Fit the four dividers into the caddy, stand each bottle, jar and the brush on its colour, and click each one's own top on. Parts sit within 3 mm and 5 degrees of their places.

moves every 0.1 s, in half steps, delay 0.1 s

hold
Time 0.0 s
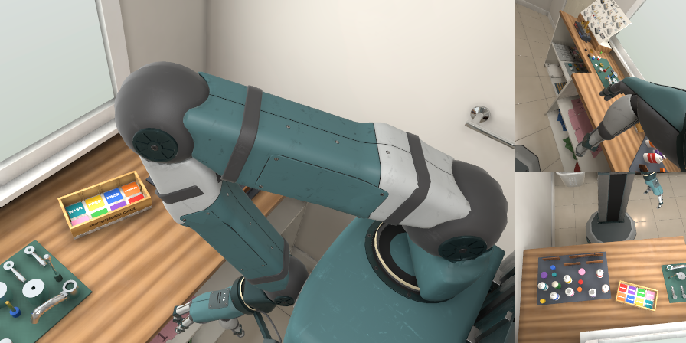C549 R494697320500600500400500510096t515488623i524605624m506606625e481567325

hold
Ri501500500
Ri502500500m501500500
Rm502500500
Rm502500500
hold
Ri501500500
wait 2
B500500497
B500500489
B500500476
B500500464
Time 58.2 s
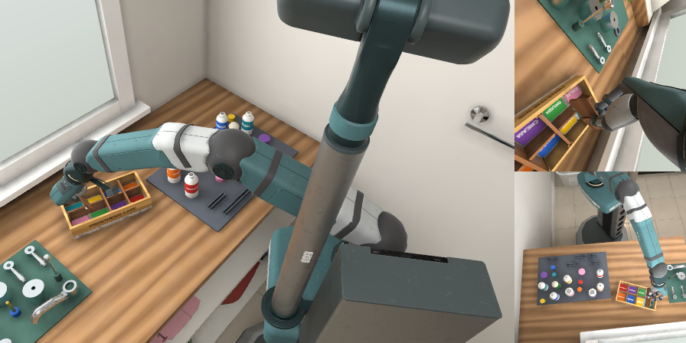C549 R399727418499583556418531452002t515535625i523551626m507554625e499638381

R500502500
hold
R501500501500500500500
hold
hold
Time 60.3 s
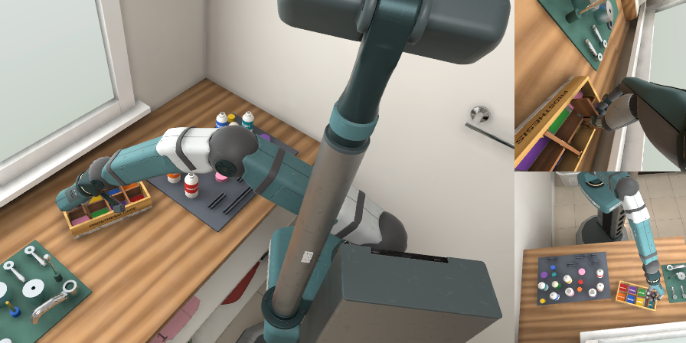C549 R399733417489583555410516459002t515535625i523551626m507554625e500636380

R506498503t500501500i500501500
R508498503t500499500m500501500
R510498505500502500500t500497500i500504501m500504500
R511498506t500496499i500506501m500506500
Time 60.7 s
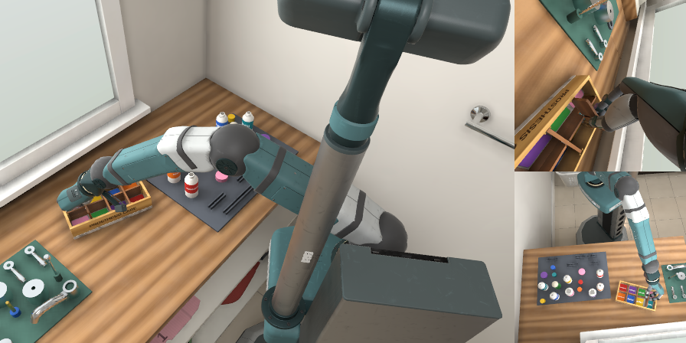C549 R400733418490583556410516459004t514533625i523550626m507554625e501635381

R511498506t501494499i501513500m500507500
R506500503i501515499
Rt501498500
Rt500503500i500504499
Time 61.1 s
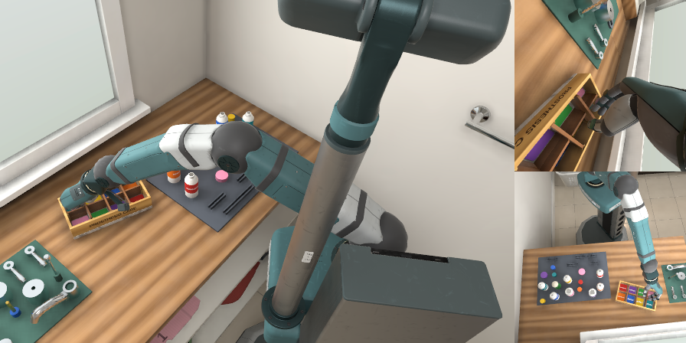C549 R402733419490583556410516460019t515528624i523562626m507562625e502634381

Ri500499500
hold
Ri500498500
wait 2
R520480506496508501500t500488500i500512500m500513500
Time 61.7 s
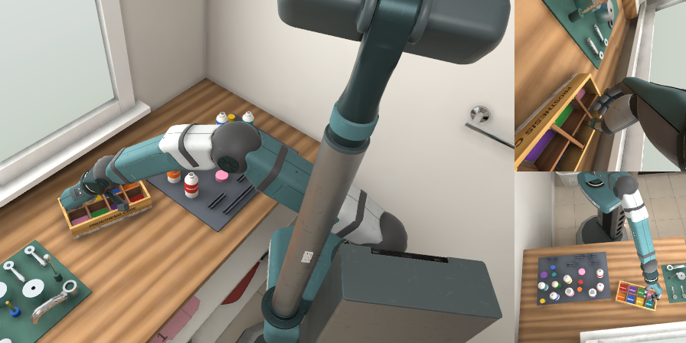C549 R402733418490583556410516460016t515531624i523562625m507562625e501634381

R543464517489518502500t500483500i500517500m500518500
R574460530480532505500
R598470540476544506500i500508500
R609478544471548507500
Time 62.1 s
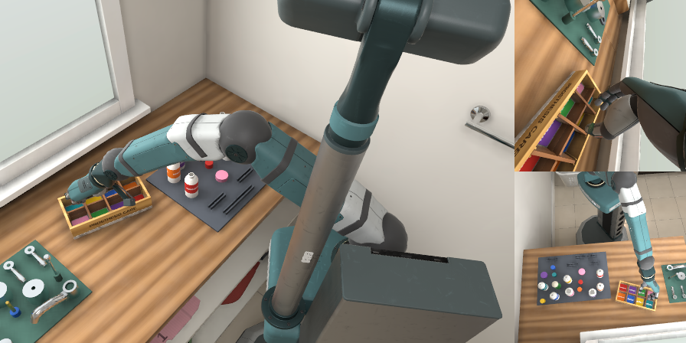C549 R410728421495586550405512470045t515517625i523577625m507578625e506626382

R613482545471552507500
R614486547473552509500
R613488548473552509500
R613488548474552508500
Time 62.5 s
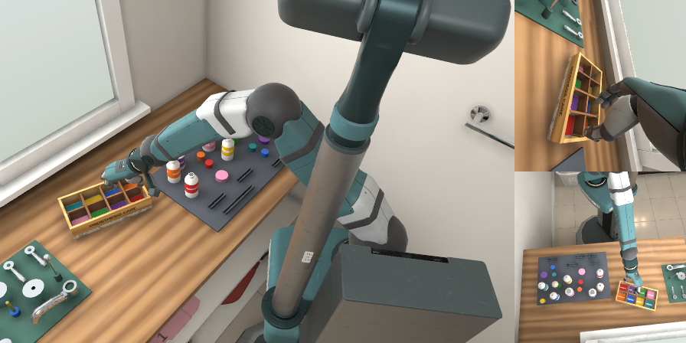C549 R433724429504594533400502504051t515514624i524579625m507580625e518613386

R610486548476552509500
R606488546477552510500
R602490545478550509500
R595496540481546509500
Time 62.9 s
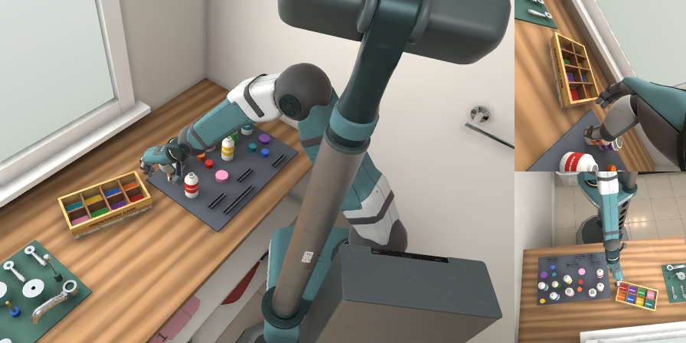C549 R455722437505599513408499540051t515514624i524579625m507580625e529604389

R584502534484542509500
R557510523490528507500
R531514515494514503500
R514510509497506500500
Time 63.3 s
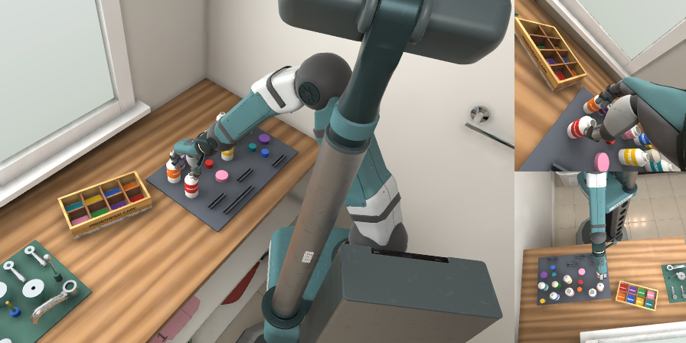C549 R471722442500600501423499564051t515514624i524579625m507580625e537601391

R507506505
hold
hold
hold
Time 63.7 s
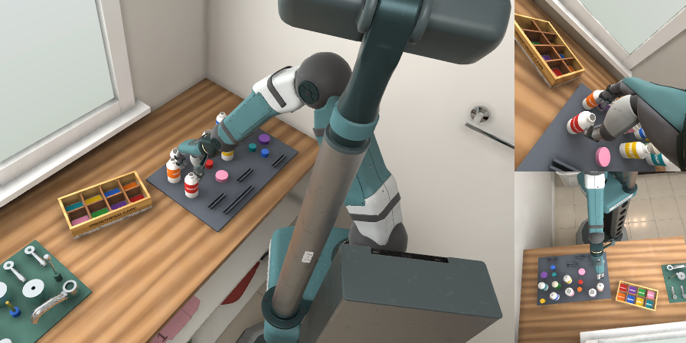C549 R473724443500600500425500567051t515514624i524579625m507580625e537601392

R503520500
R503542500t500506500i500495500m500495500
R503554500
R501550501i500495500
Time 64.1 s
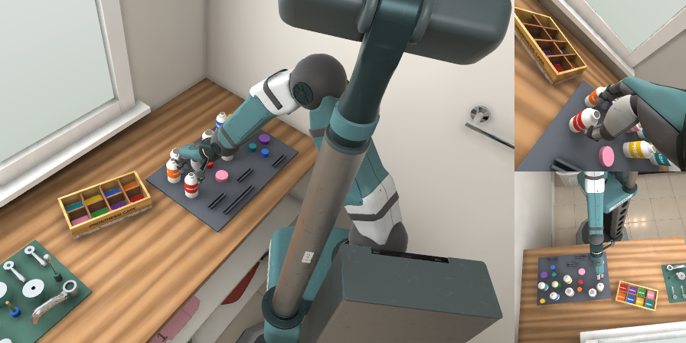C549 R473731444500600500425500566043t515518624i524576625m507577625e533605395

R503532500t500504500i500495500m500496500
Rt500504500i500495500m500496500
R500500500t500504500i500495500m500496500
Rt500499500i500501500m500496501
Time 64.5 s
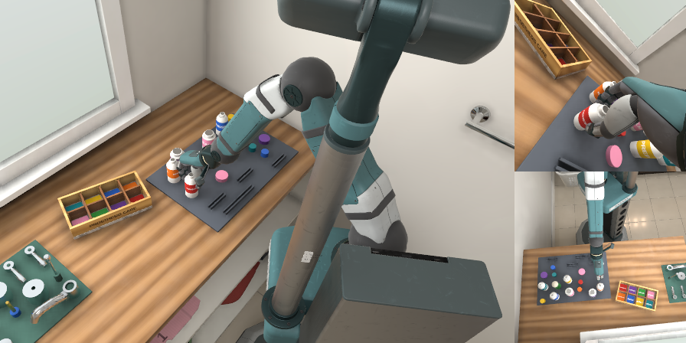C549 R473735444500600500425500566036t515521625i524572626m507572625e532607396

Ri500501500m500496501
R500500500t500501500i500499500m499500500
Rt500507499i500496499m500500499
Rt501511498i500495499m500499498
R500496500t500509498
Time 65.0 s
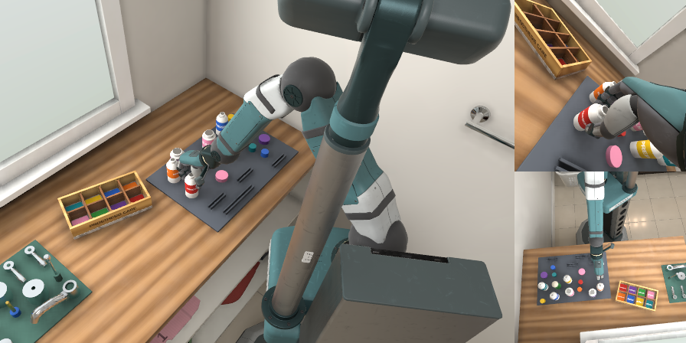C549 R473735444500600500425500566036t515520625i524571625m506571625e531607396

R497472500m500497499
R492444497i499495499
R472424490500496500500t501508499m500496499
R445420482500490500500
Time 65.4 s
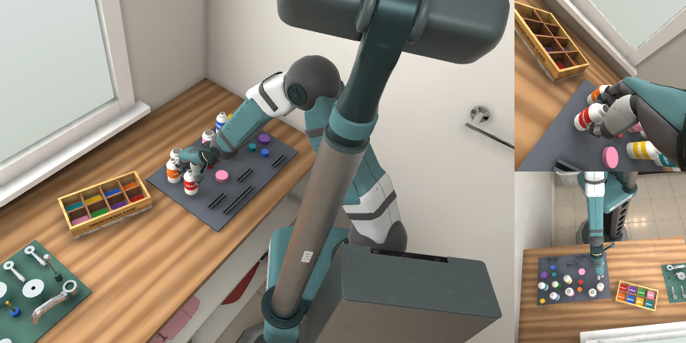C549 R472730443500600500425500566034t515522624i524571625m507571625e534604394

R415438476500484500500t501509498i499494499m500496499
R396462468500482500500t501510498
R388486465500482500500m500496499
R388498465500484500500
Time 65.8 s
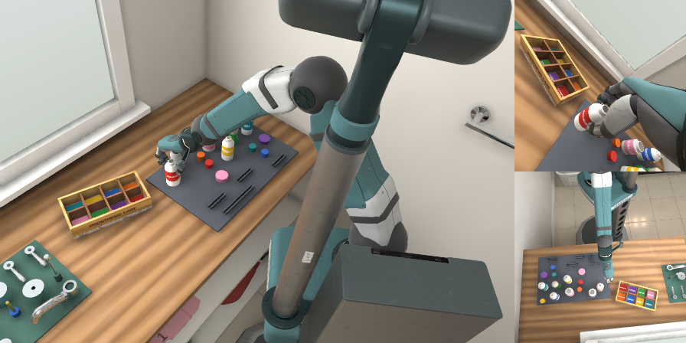C549 R454717438500600500418500558033t515522624i524571625m507571625e530603388

R402508468500486500500
R420512473500488500500
R451514483
R475512491500498503500
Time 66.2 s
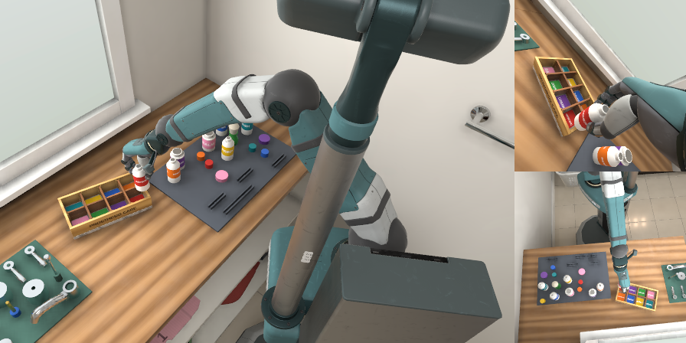C549 R437718433501600500413501550033t515522624i524571625m507571625e523609388

R493510495
R497504497
hold
hold
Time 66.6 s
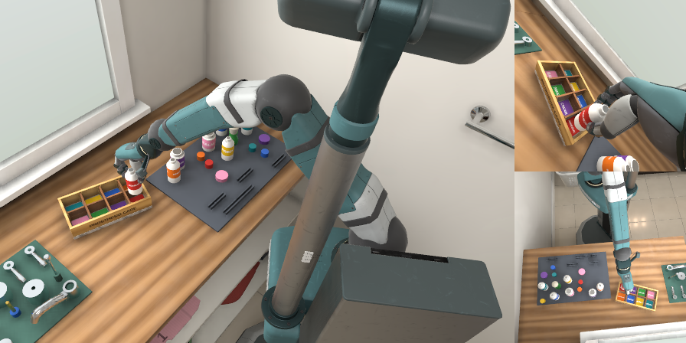C549 R434720432500600500413500549033t515522624i524571625m507571625e520612388

hold
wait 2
R503512500
R504526499499502501500
R504540499499504501500
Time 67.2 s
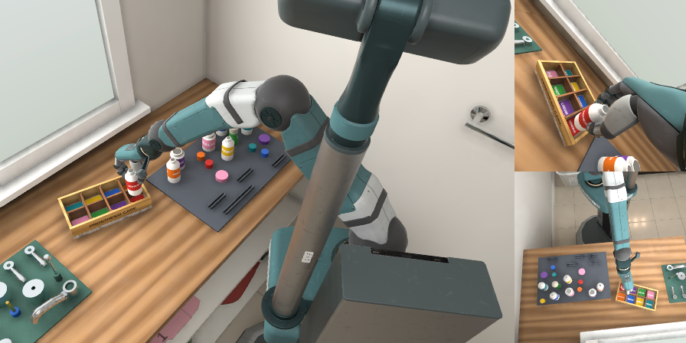C549 R434722432500600500413500549033t515522624i524571625m507571625e520612388

R503544500
R503544500500502503500
R500540500
R500530500500500500500
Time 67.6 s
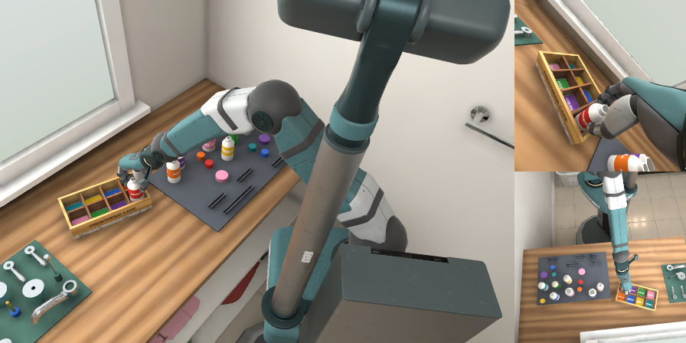C549 R434731432498600499414499551033t515522624i524571625m507571625e517616390

R500520500t502510498
hold
hold
hold
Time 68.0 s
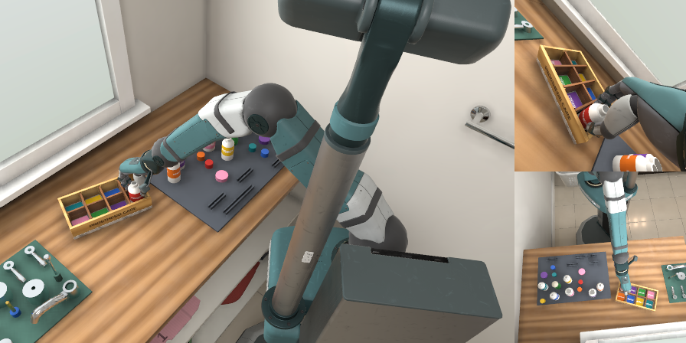C549 R434734432499600499414499551033t515522624i524571625m507571625e515619391

Rt501507499i499495499m500497499
R500500500t500503500i500498500m500499500
Rt500499500i500501500m500501500
Rt500497500i500503500m500503500
Rt500496500i500504500m500504500
hold
R500498500i500502500m500503500
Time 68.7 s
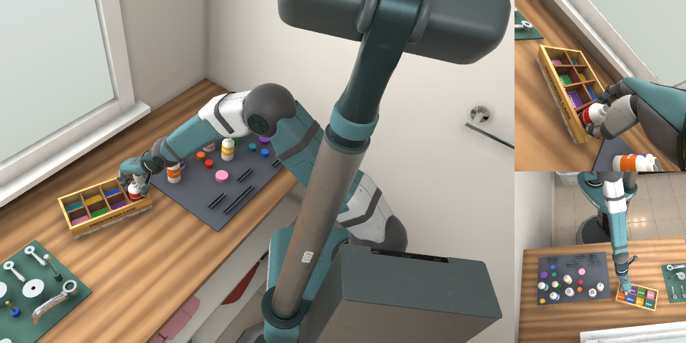C549 R434734432499600499414499551039t515519624i524574625m507573625e515619391

hold
Ri500501500
hold
R501496501
R505472506500502500500
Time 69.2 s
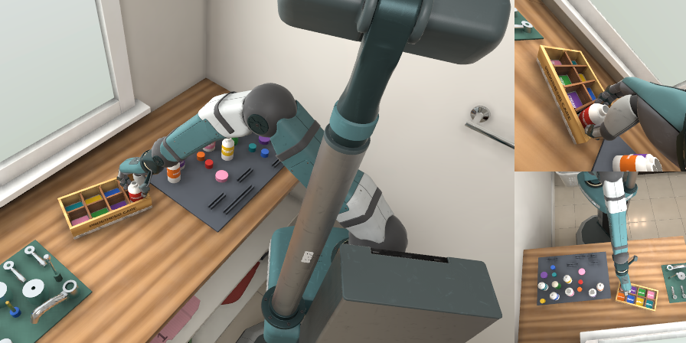C549 R434734432499600499414499551043t515518624i524576625m507576625e515619391

R511446515500504500500t500496500i500504500m500504500
R531434542499512501500
R550442571499518501500i500503500
R566464592499524501500
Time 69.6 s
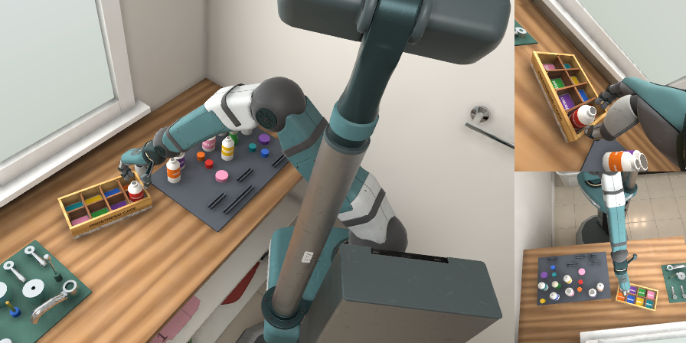C549 R438724437498600499417499556050t515514624i524579625m507579625e522612391

R573482602497526500500
R575494605497526500500
R575498608499526501500
R575500608499526501500
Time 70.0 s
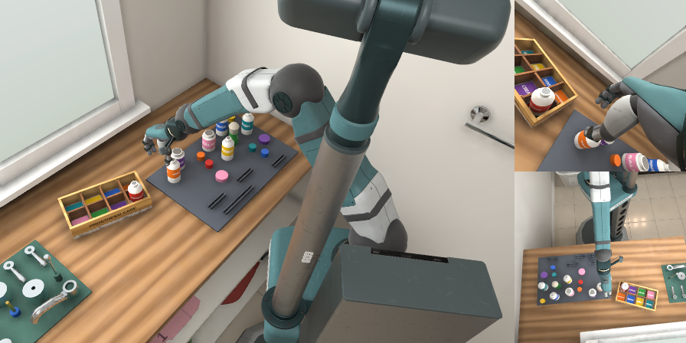C549 R451720455497600497427500568051t515514624i524580625m507580625e528610397

R577500609499526501500
R578500608499526501500
R580500606500526503500
R577498606500526503500
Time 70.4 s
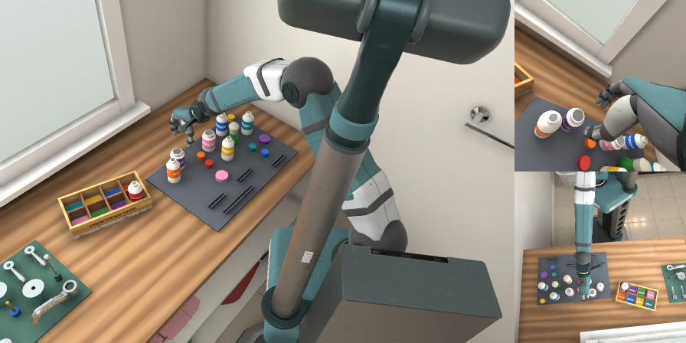C549 R466720476495600496441500580051t515514624i524580625m507580625e533613406

R577500606499524501500
R580502606499524501500
R577502603500522503500
R567506590500520503500
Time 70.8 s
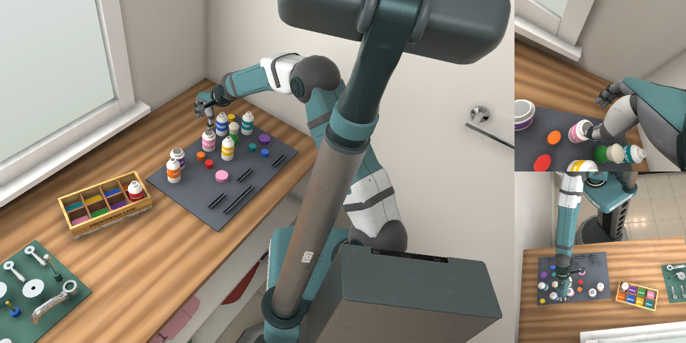C549 R481720498493600496456500590051t515514624i524580625m507580625e539617415

R555512574500516503500
R536516551501510501500
R522514526
R508510509
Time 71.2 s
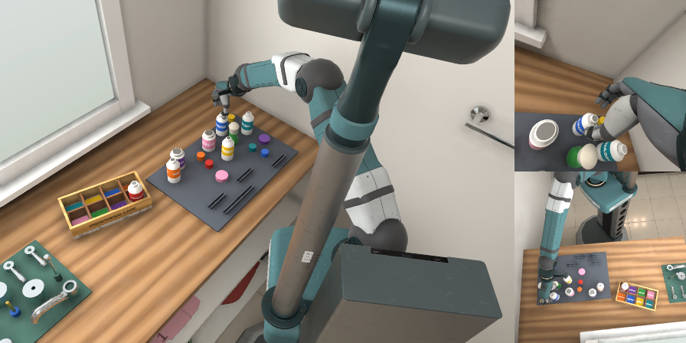C549 R492722513491600497467500594051t515514624i524580625m507580625e543624422

R504504502500500500500
hold
R501500501
hold
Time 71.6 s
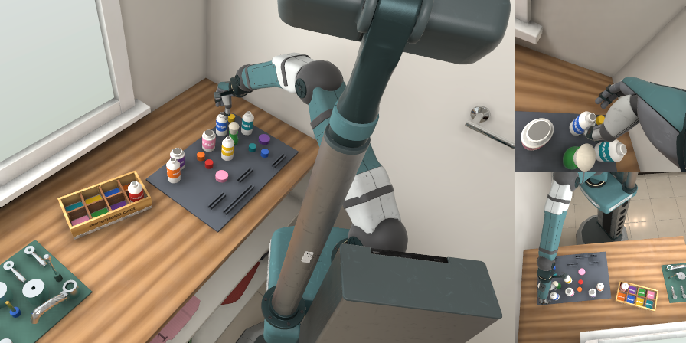C549 R493724514491600497467500594051t515514624i524580625m507580625e543625423

hold
R500522500
R499542501t500506500i500495500m500495500
R499556501
R499550501i500495500
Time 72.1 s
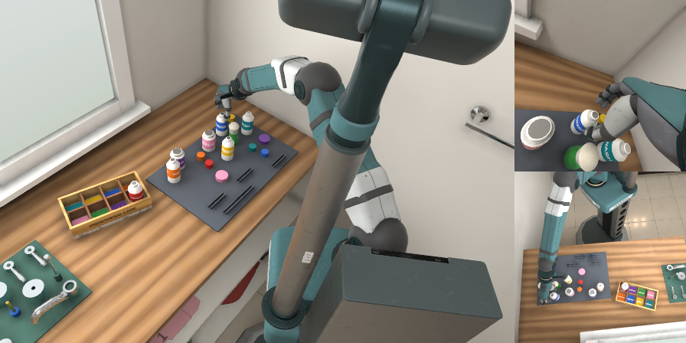C549 R493728514491600497467500594049t515515624i524579625m507579625e543627424

R501532499t500504500i500495500m500496500
Rt500504500i500495500m500496500
Rt500504500i500495500m500496500
Rt500499500i500499500m500496501
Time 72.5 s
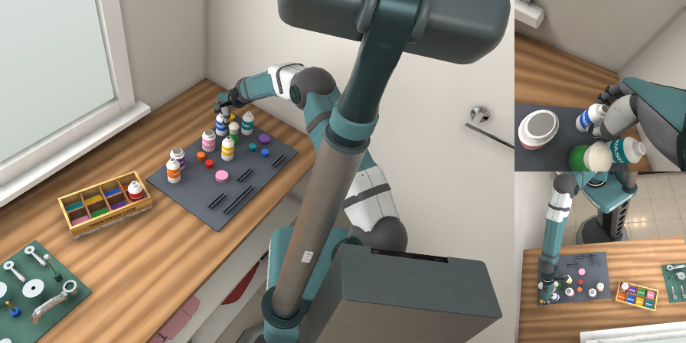C549 R493735514491600497467500594037t515520624i524572625m507573625e542631426

Rt500499500m500496501
R500500500t501504499i500498499m500500499
Rt501510498i499495499m500499498
Rt501508499i500497500m500500499
R500496500t500508499i499496500m500498500
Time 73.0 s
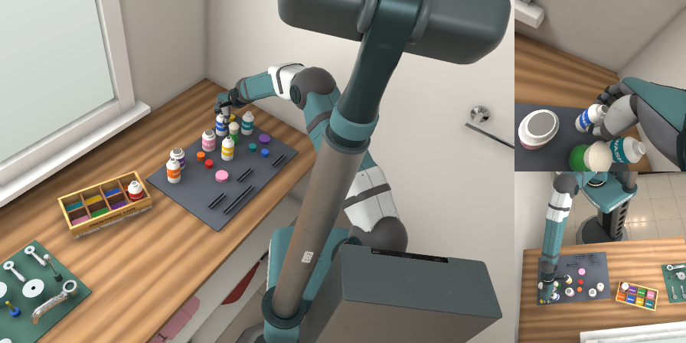C549 R493735514491600497467500594035t515521624i524571625m507571625e542631426

R500472500
R496444496t500508499i499494499m499496499
R484416482500496500500t501508499
R467408468500492500500t501509499i500493499m500495499
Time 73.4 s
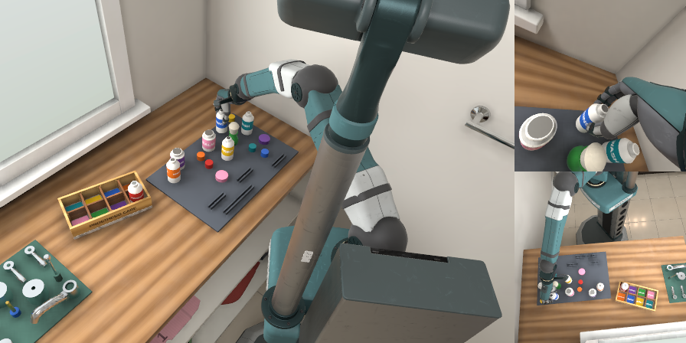C549 R492730514491600497467500594034t514522624i524571626m507572625e542628424

R445422447500488500500t502510498
R429444429500484500500t502511498
R420470416500482500500
R415488415500482500500t501511498i499494498
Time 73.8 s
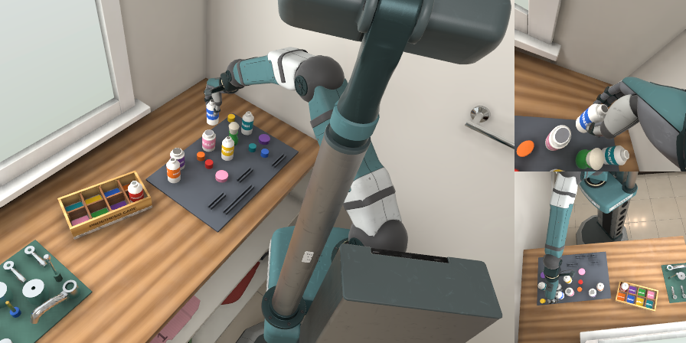C549 R483714504491600497460500592033t515522624i524570626m507571625e541618416

R414498413499480499500
R411500413499480499500
R411500410500480500500
R411498410499480501500
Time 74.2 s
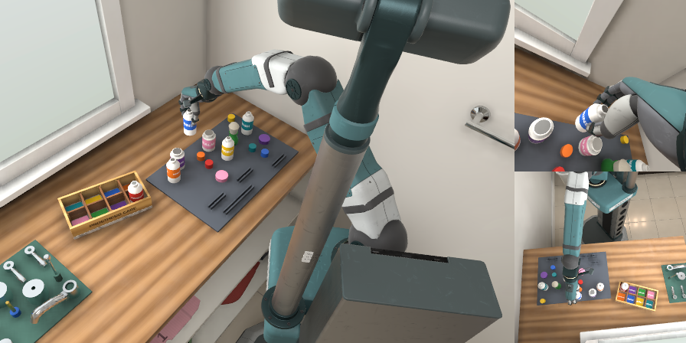C549 R466713487493600495447500585033t515522624i524570625m507571625e535614408

R411498410500480500500
R411500410500480500500
R414500410500480500500
R414500410500480500500
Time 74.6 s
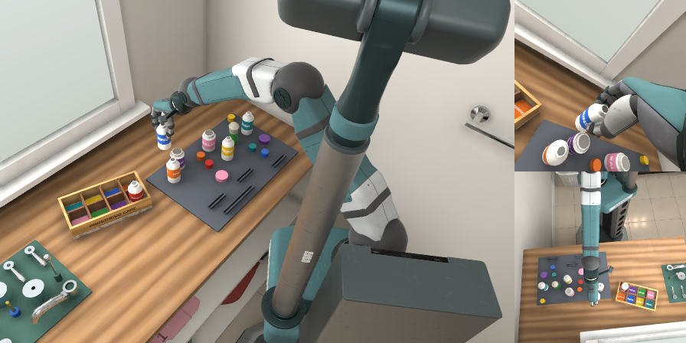C549 R448713469493600494435500576033t515522624i524570625m507571625e528614402

R411498410500480500500
R413500412499480501500
R415504415499482501500
R421512418499482501500
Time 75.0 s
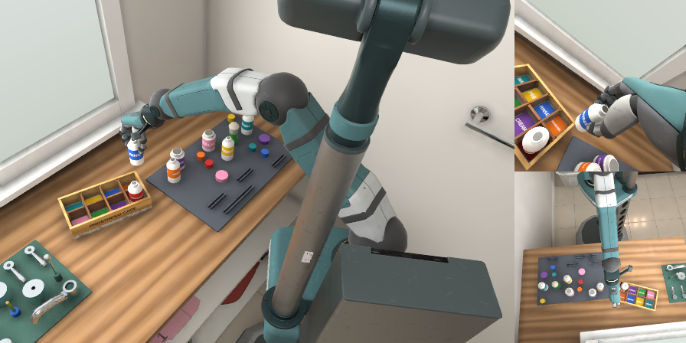C549 R428713450494600493424500565033t515522624i524570625m507571625e518618394

R435520432500486500500
R451530447500490500500
R471528469500494503500
R489522485
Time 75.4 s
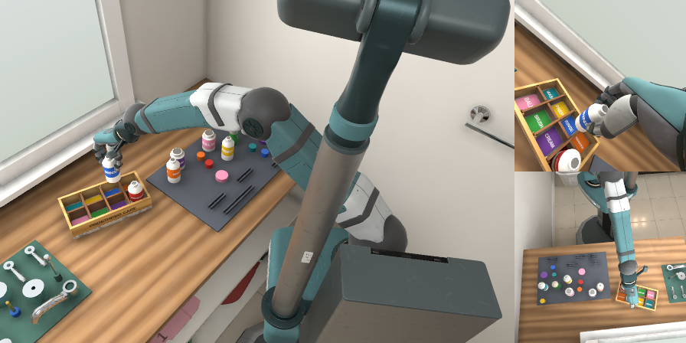C549 R417717438495600492419501558033t515522624i524570625m507571625e513622391

R499512496500500500500
R501504499500500500500
R500500500
hold
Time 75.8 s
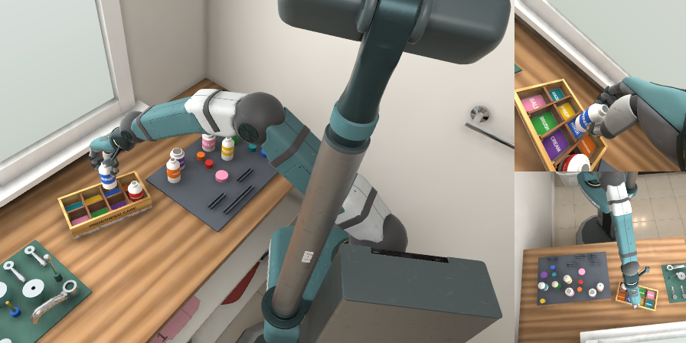C549 R415720436495600492418500557033t515522624i524570625m507571625e511624391

hold
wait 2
R501512499501498499500t502511498m499495498
R503524497503496500500
R500538497503496500500
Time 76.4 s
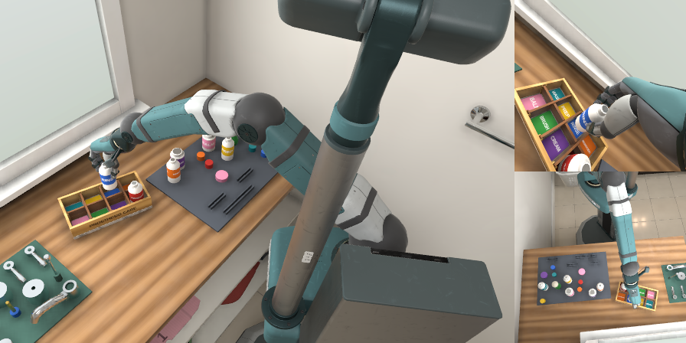C549 R415722436495600493417500556033t515522624i524570625m506570625e511625391

R501544499
R501544499
R500540500
R500528500
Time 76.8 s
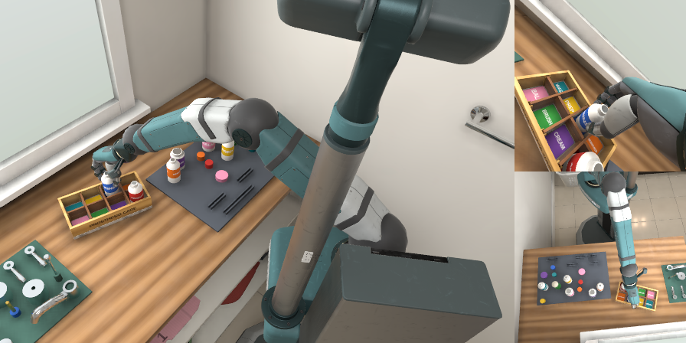C549 R415731436495600494417499555033t515522624i524570625m506570625e509629392

R500518500
R501506501
hold
hold
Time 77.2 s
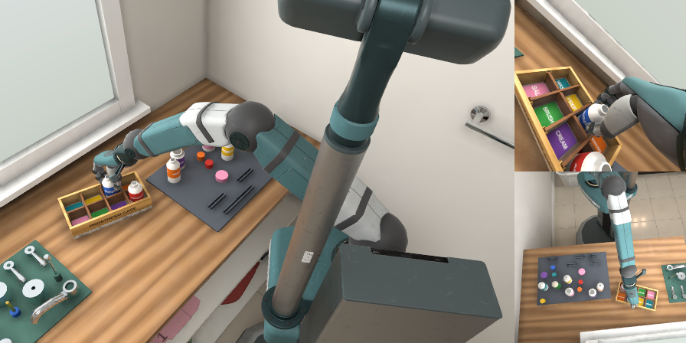C549 R415734436495600494417499555033t515522624i524570625m506570625e508631393

hold
Rt501506499i499497499m500498499
Rt501500500i500500501m500499500
R500498500t500498500i500502500m500502500
Rt500496500i500504500m500504500
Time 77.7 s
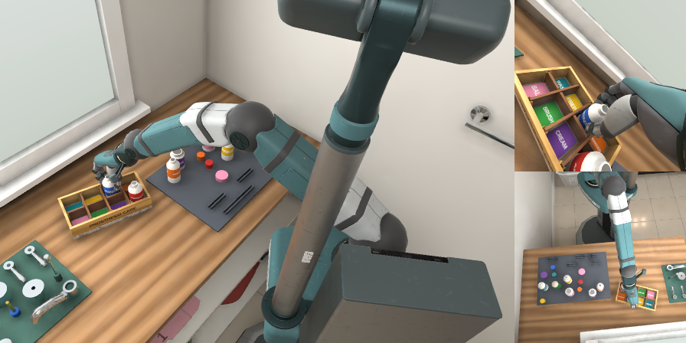C549 R415734436495600494417499555035t516521625i524572626m506571625e508631393

Rt500496500i500504500m500505500
Ri500503500m500503500
Ri500502500m500502500
hold
hold
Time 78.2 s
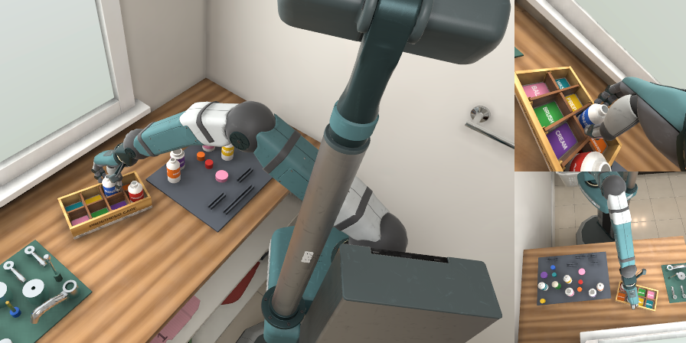C549 R415734436495600494417499555044t515517625i524576626m506576625e508631393

hold
R506474503501498499500
R515448510504498499500t500495500i500505500m500506501
R541438533506498497500
R567448552509498495500m500505500
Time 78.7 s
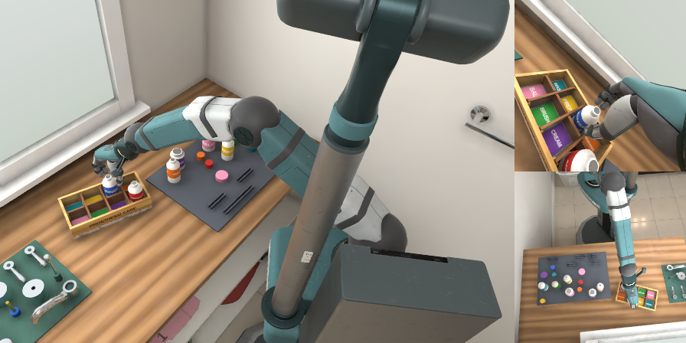C549 R417727438495600496416498555049t515515625i524579626m506579625e510628392

R584468567512496492500
R592484573514496492500
R595494576514496492500
R595498576513498491500
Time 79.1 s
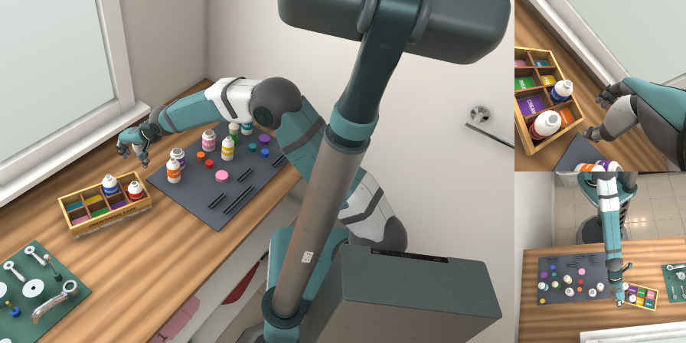C549 R437721453501600506415498552054t515512625i524581626m506582625e521617397

R593504574512498489500
R588512571512498489500
R573522561510498490500
R556530546507500493500
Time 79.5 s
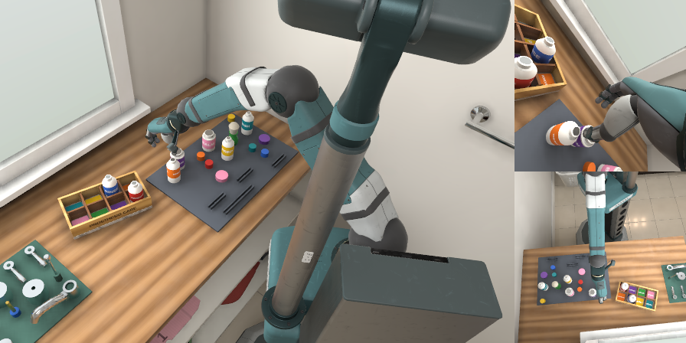C549 R453723466507599514414499551054t515512625i524581626m506582625e526615401

R533530527504500496500
R517524512
R506514503
R501506501
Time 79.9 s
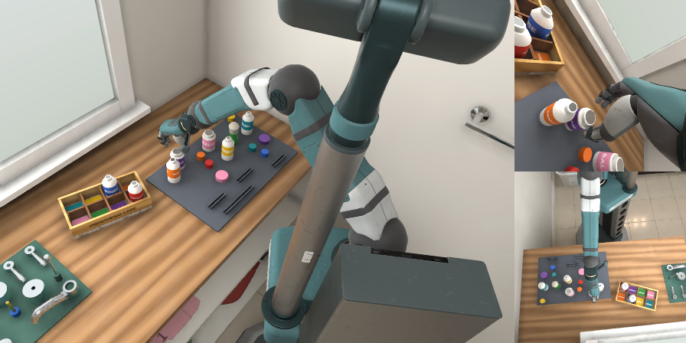C549 R459728471510598516414500551054t515512625i524581626m506582625e527617404

hold
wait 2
R500516500
R500534503t500506500i500495500m500495500
R500544503
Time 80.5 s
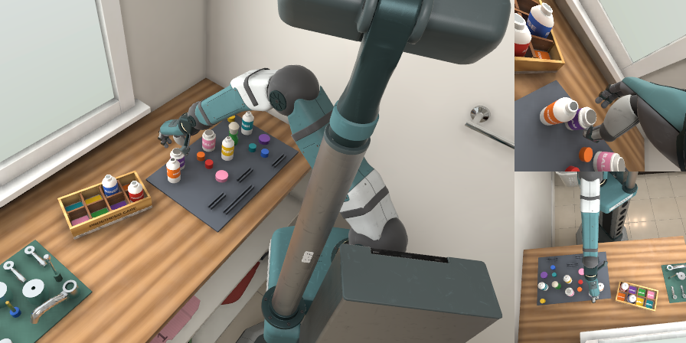C549 R459730471510598516414500551054t515512625i524581626m506582625e527618405

R499538501t500506500i500495500m500495500
R501524499t500505500i500494500m500495500
Rt500504500i500494500m500495500
Rt500504500i500494500m500495500
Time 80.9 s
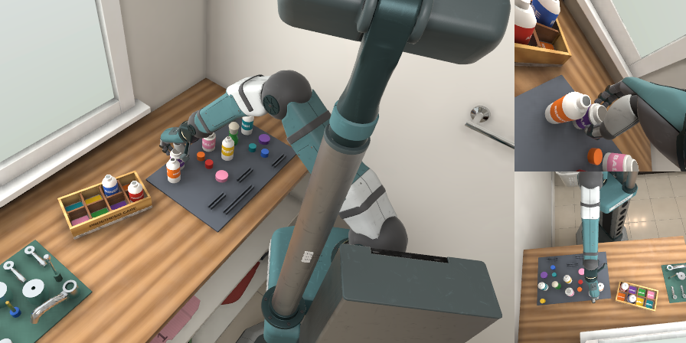C549 R459737471510598516414500551042t515518625i524575626m506576625e525622407

Rt500499500i499500500m500495500
Rt500502500i499498500m501500500
Rt500507499i499496499m500499499
Rt501512498i500494499m500498499
